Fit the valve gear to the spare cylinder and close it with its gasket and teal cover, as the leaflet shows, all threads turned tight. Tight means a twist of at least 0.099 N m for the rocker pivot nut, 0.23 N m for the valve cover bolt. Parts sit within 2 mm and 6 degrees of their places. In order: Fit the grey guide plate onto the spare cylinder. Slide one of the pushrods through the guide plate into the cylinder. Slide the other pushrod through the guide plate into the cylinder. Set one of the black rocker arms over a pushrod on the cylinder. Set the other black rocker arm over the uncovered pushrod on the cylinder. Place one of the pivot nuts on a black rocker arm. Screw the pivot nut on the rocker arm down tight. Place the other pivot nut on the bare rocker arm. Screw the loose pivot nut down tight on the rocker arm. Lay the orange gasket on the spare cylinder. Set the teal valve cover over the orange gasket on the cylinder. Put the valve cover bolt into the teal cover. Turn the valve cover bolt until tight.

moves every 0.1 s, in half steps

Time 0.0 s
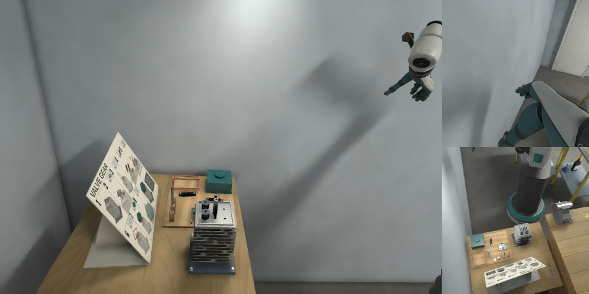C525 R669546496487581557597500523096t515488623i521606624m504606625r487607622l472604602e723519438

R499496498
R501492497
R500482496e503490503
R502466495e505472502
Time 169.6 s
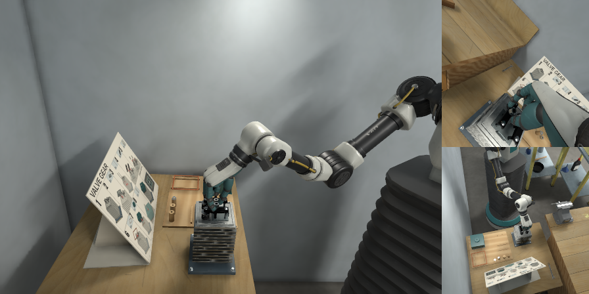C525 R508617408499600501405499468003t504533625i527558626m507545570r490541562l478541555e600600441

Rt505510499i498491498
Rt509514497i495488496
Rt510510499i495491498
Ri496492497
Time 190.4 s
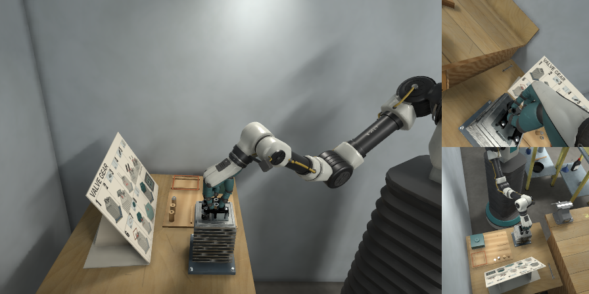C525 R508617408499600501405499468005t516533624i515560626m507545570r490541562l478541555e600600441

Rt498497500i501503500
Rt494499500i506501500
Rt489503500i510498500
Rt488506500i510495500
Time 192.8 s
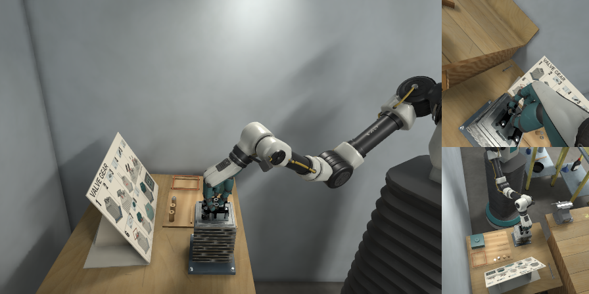C525 R508617408499600501405499468004t505533625i525559626m507545570r490541562l478541555e600600441

Rt498508500i502493499
Rt505511498i497490497
Rt509514497i495488496
Rt510509498i496492497
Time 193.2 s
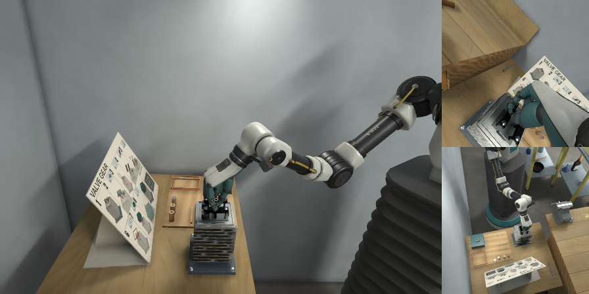C525 R508617408499600501405499468000t507538625i525554625m507545570r490541562l478541555e600600441

hold
hold
Ri497492497
hold
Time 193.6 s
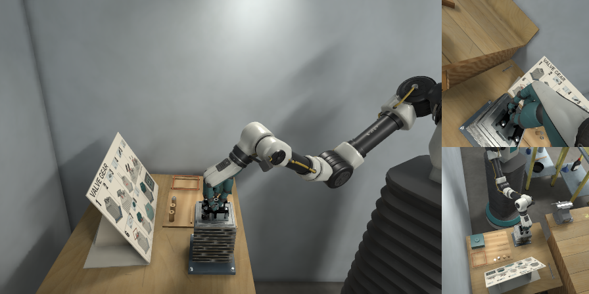C525 R508617408499600501405499468000t509536625i523555626m507545570r490541562l478541555e600600441

Rt508510497i497491496
Ri497491496
Rt508511497
hold
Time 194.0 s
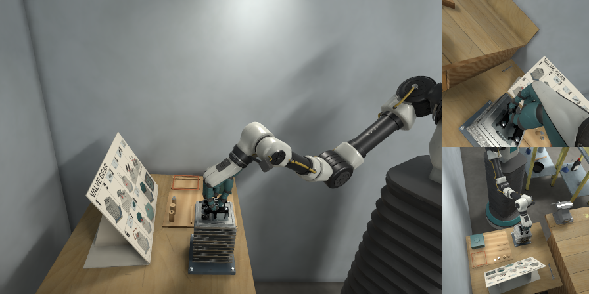C525 R508617408499600501405499468001t511535625i521557626m507545570r490541562l478541555e600600441

Rt504513496i499489496
Rt500507498i500495498
Rt496499499i502502500
Rt496497499i502504500
Rt499497500i500504500
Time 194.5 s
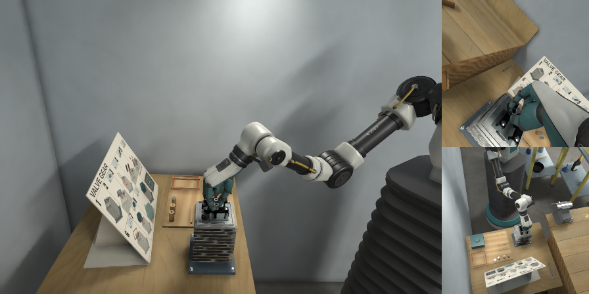C525 R508617408499600501405499468002t508534624i523559626m507545570r490541562l478541555e600600441

Rt503496500i497503500
Rt506497500i494503500
Rt506498500i494502500
Rt499501500i501500500m500500501r500500501l500500501
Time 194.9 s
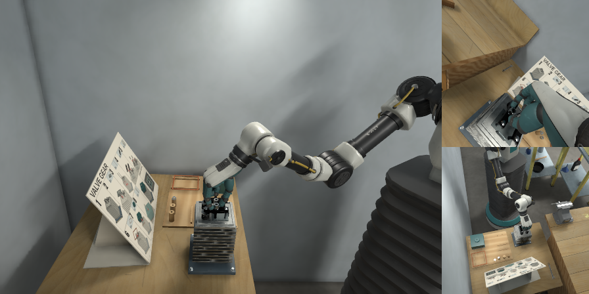C525 R508617408499600501405499468008t513531624i518563626m507545570r490541562l478541555e600600441

Rt501500500i499500500m500499503r500500502l500500502
Rt502500500i497500500m500499504
R502498499500498500500i497501500r500500502
R502498499500488500500i498500500r500500502l500499501
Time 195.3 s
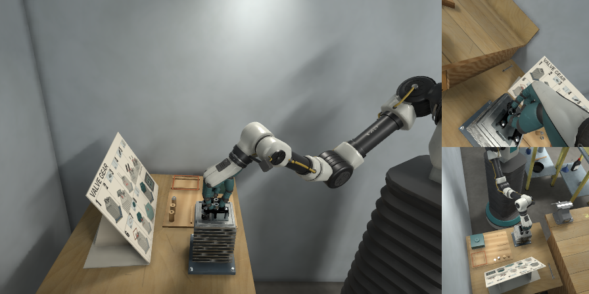C525 R508618408499600501405499467008t514531625i516563626m507544574r490541564l478541557e600600441

R502496499500474500500
R503496501500468500500
R503496501500466500500r500499501l501499501
R502496499499466498500i500500499
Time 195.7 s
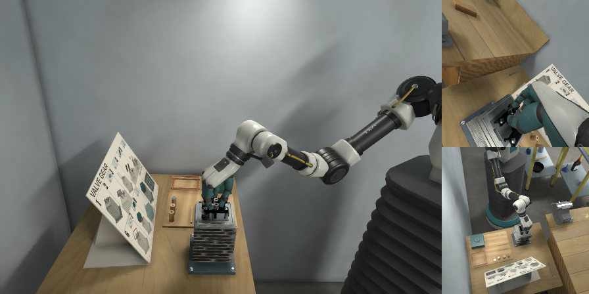C525 R508618408499600501414500448008t515531625i515563626m507544574r490541566l478540558e598599445

R502496499499466498500
R502496499498466501500l500500501
R502496499498468501500
R504496499500478500500
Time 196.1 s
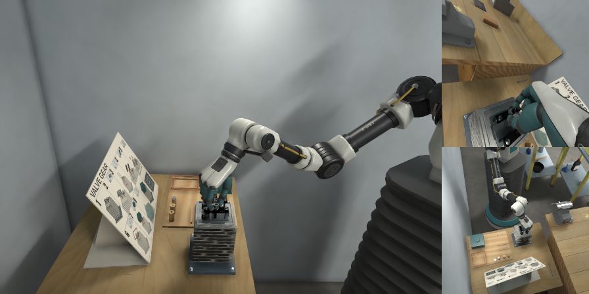C525 R507618408500600500430500429007t515531625i515563625m507544574r490540566l478539560e595596449

hold
hold
Rt500505500i500497501
Rt500506500
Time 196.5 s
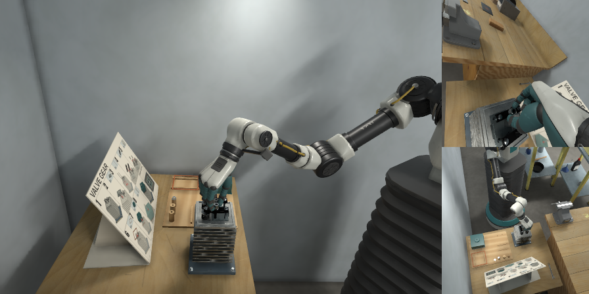C525 R508618408500600500433500426006t515532625i515562625m507544574r490540566l478539560e594595449

Rt500506500i501495500
Rt500500499i501493500
R502496499t500507498i501494498
Rt502521492i503481492m500500498r500501498l501500498
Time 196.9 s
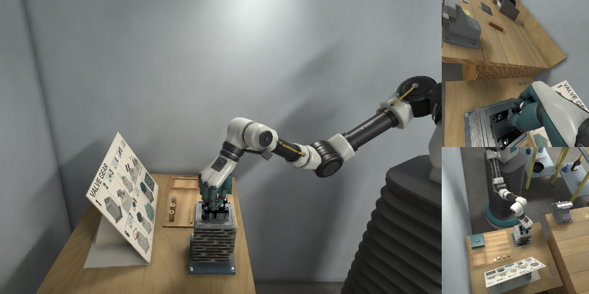C525 R508617408500600500433500426003t515533625i516559626m507544574r490540566l478539560e594595449

Rt504534485i506470484m500500497r500500497
Rt505538481i507467481m500500497r500500497l501500497
Rm500500497r500500497
Rm500500497r500500497l501500498
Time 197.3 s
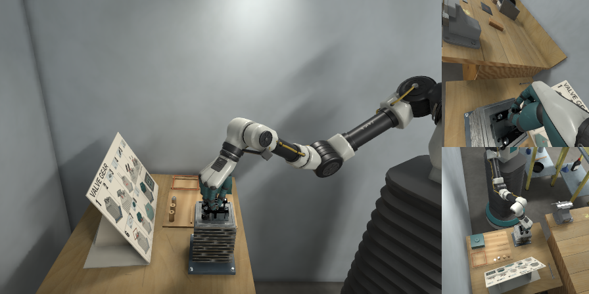C525 R508618408500600500432500426000t516535624i516557625m507544570r490540562l479539556e594595449

Rt504536482m500500497r500500497l500500498
Rm500500497r500500497l500500498
hold
R504496499500502500500m500500497r500501497l500501498
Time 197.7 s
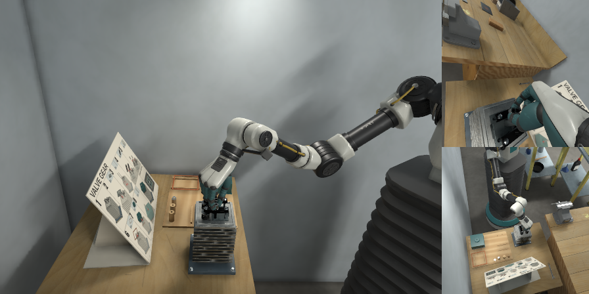C525 R508618408500600500432500426001t515535624i516557625m507544567r490540559l479540554e594596449

R504496499500512500500
R502496499500522500500m500500497l500501498
R502496499500530500500
R502496499500532500500t506536482m500501498r500501499l500501498
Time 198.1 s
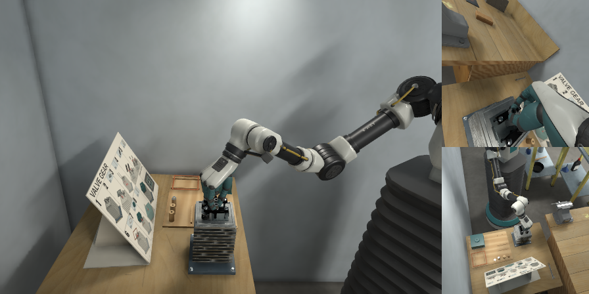C525 R508618408500600500421500439001t513535624i516557625m507544564r490541557l478541552e596597447

R502496499500532500500
R503496501500532500500
R503496501501530502500t509536482r499501499
R503496501501530502500
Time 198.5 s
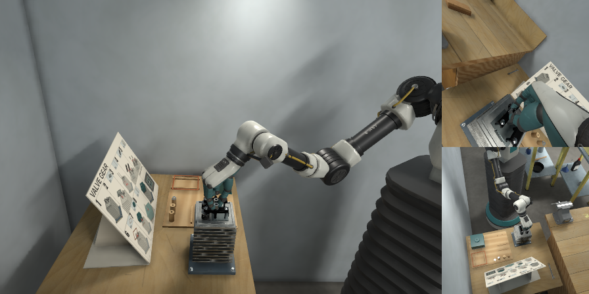C525 R508618408500600500409499458001t512535624i516557625m507545563r490542556l478542551e599599444

R502496499502532499500
R502496499502532499500
R502496499500530500500
R502496499500530500500
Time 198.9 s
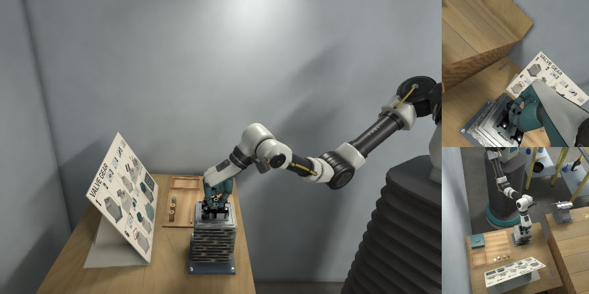C525 R508618408500600500402500480001t512535624i517557625m507545563r490542556l478542551e600600439

R503496501500532500500t510537481i506468482r500501500
R503496501501530502500
R502496499503524501500
R502496499502516499500t512537481
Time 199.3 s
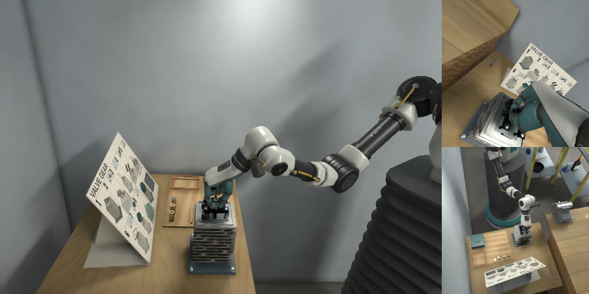C525 R508618408500600500400500499001t511535624i517557625m507545563r490543556l478542551e601600435

R503496501500510500500
R503496501500510500500
R502496499500510500500
R502496499500510500500
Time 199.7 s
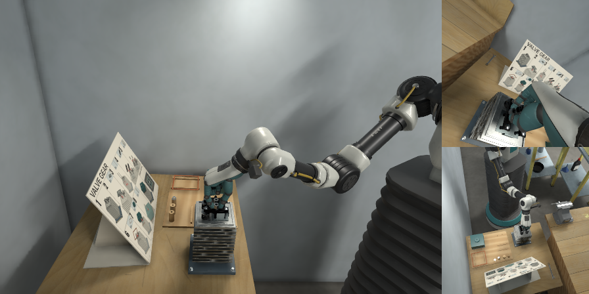C525 R508618408500600500400500507001t512535624i517557625m507545563r490543556l478542551e602599433

R504496499500510500500
R502496499500512500500
R502496499500512500500t513537481i506469483
R502496499501510502500
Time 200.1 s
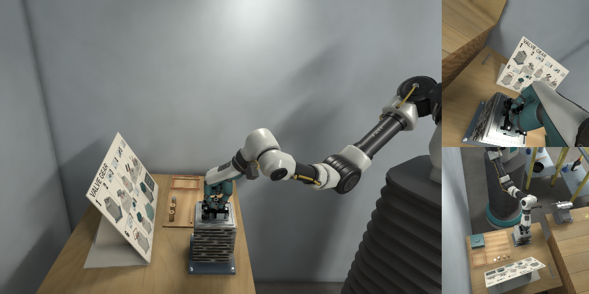C525 R508618408500600500401500515001t512535624i517557625m507545563r490543556l478542551e602599431

R502496499501510502500
R502496499500498500500
hold
hold
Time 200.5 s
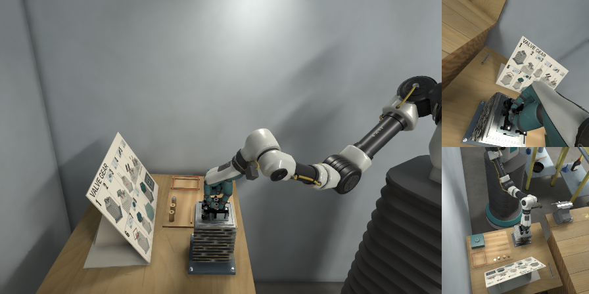C525 R508618408500600500401500514001t513535624i516557625m507545563r490543556l478542551e602599431

hold
Rt514538481i507470484
Rt511529487i505476489
Rt504510497i502492497
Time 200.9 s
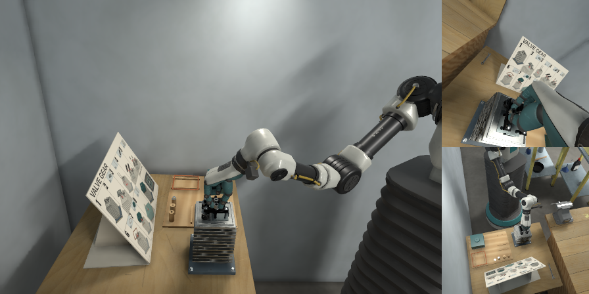C525 R508618408500600500401500514002t514535624i516557625m507545563r490543556l478542551e602599431

Rt499499500i500501500
Rt500497500i500503500
Rt500496500i499505500
Rt502494500i499508500m500498503r500498503l500499504
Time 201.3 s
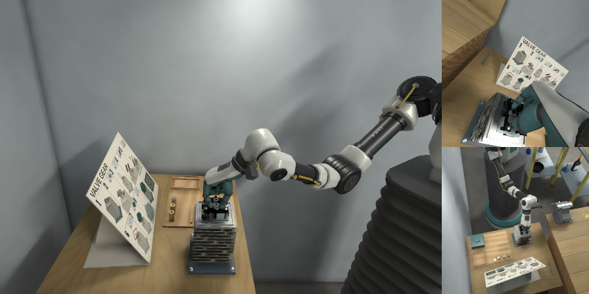C525 R507618408500600500401500514008t513530625i516561625m507545563r490543556l478542551e602599431

Rt503494499i499505500m500499504r500497504l500499503
Rm500499507r500500505l501498505
Rt501500500m500500504r500500503l500500503
Rr500500502l500500503
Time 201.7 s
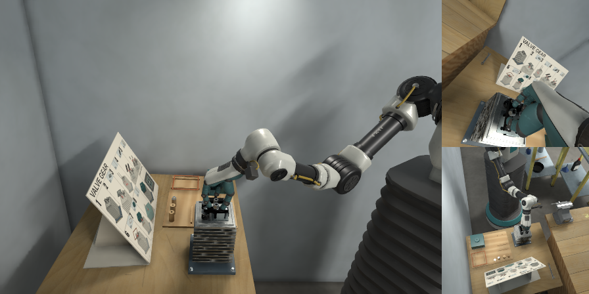C525 R507618408500600500401500514013t515527624i515565625m507544569r490541562l478540556e602599431

Rt500502500m499500502r500500502l500500502
Rt500502500r500500502
Rm500500502r500500502l501500501
R504494500m500500502r500500502l501500501
R504482500m500500502
R505468502m500500502l500500501
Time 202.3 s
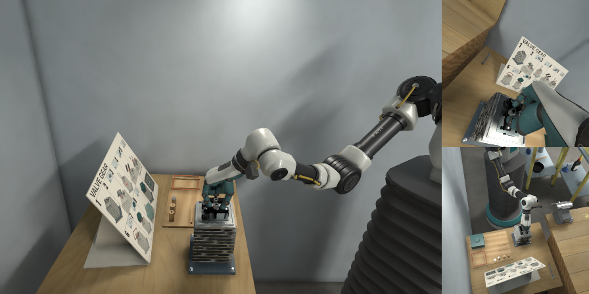C525 R508617408500600500401500514011t515528624i515566625m506543572r490541565l479540558e601599431

R510458509m500500502r500499501l500499501
R517460522500496500500
R529472544500490500500
R543492563500486500500
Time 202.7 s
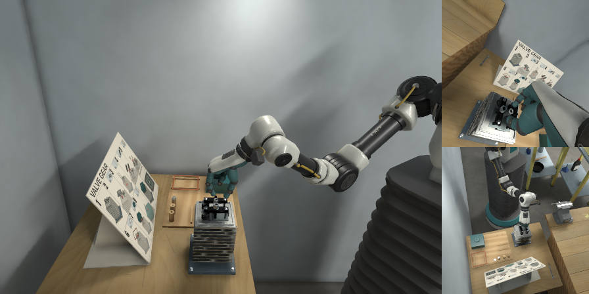C525 R511610413500600500401500511011t515528624i515566625m506543574r490540566l478539559e601600436

R551512573500486500500
R550528571500486500500
R548544570500486500500
R545554564499486498500
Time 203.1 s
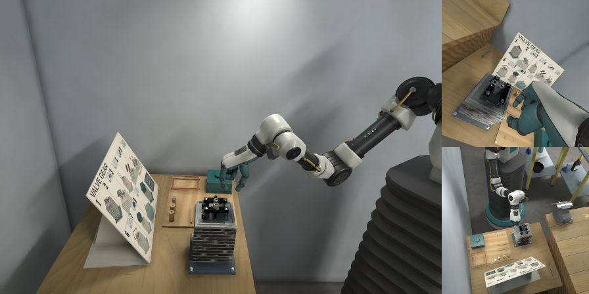C525 R520616428499600500400499501011t515528624i515566625m506543574r490540566l478539559e608608458

R545558564499486498500
R543556563500486500500
R544558565500486500500
R541554559500488500500
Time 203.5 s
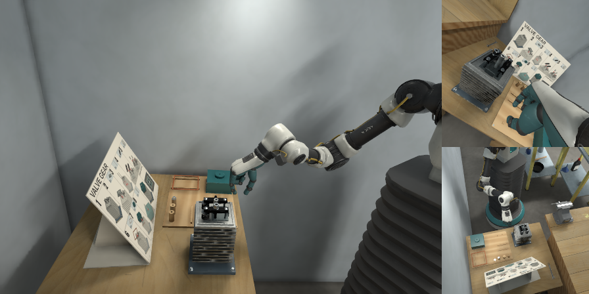C525 R529629442500600500400500490011t515528624i515566625m506543574r490540566l478539559e618607486

R529532536500492500500
hold
R501498497
hold
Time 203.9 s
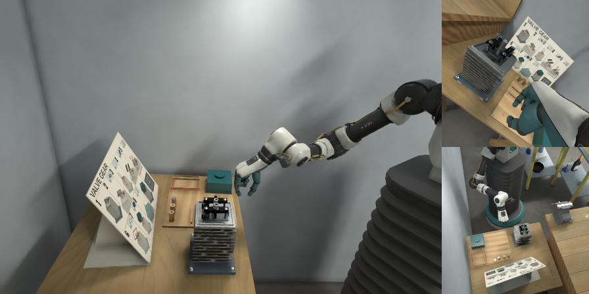C525 R533633447500600500401500487011t515528624i515566625m506543574r490540566l478539559e622603496

hold
hold
R498498501
R498498501
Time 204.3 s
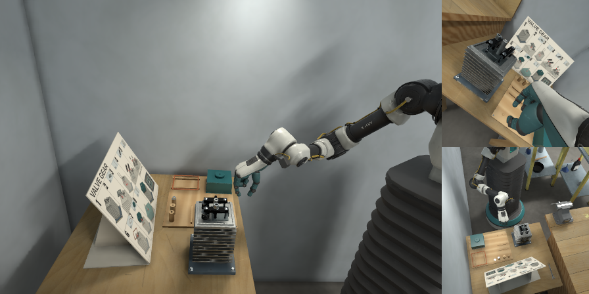C525 R532634447500600500401500487011t515528624i515566625m506543574r490540566l478539559e622603495

hold
hold
B501499500
B506494502
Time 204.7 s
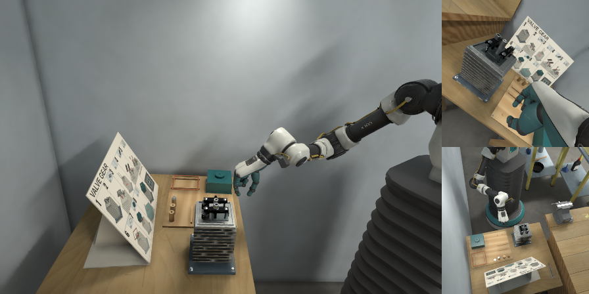C525 R532633447500600500401500487011t515528624i515566625m506543574r490540566l478539559e621603496

R500498500 B517485504
B528475507
B537467509
B542463511
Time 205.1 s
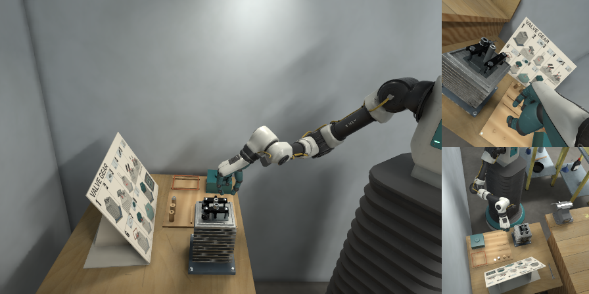C525 R514634446500600500401500485011t515528624i515566625m506543574r490540566l478539559e605603496

B541464510
B537467509
B529475508
B517485505
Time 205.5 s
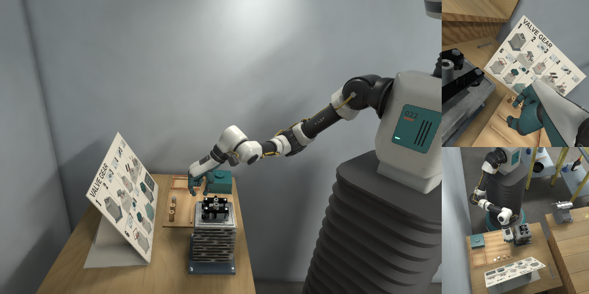C525 R493634444500600500402500482011t515528624i515566625m506543574r490540566l478539559e582603497

hold
hold
hold
hold
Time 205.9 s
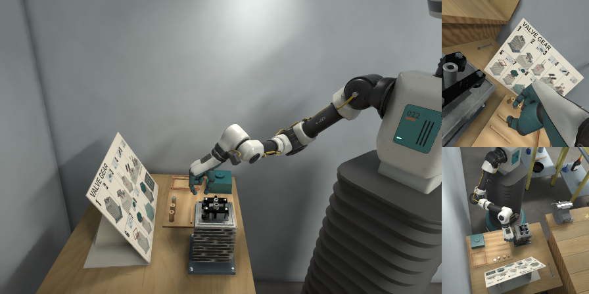C525 R495633444499600500402499482011t515528624i515566625m506543574r490540566l478539559e580603497

hold
hold
hold
hold
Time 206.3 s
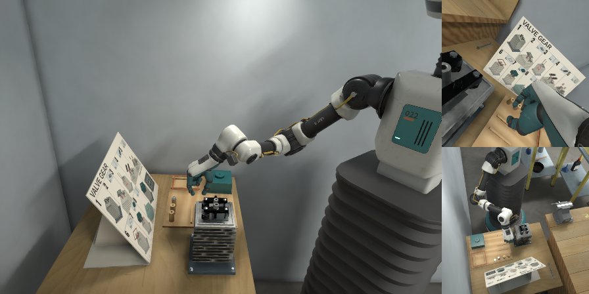C525 R493634444500600500402500482011t515528624i515566625m506543574r490540566l478539559e580603497

hold
R480512527500494500500t500499500i500501500
R457530557500486500500
R446538572500484500500
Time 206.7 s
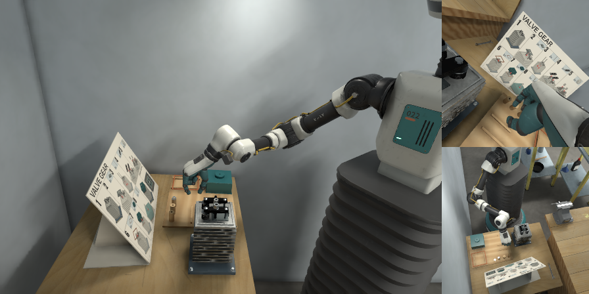C525 R487638452500600500403500476012t515528624i515566625m506543574r490540566l478539559e578598502

R445538570500484500500
R446536567501484502500
R448534566501484502500
R450536566501484502500
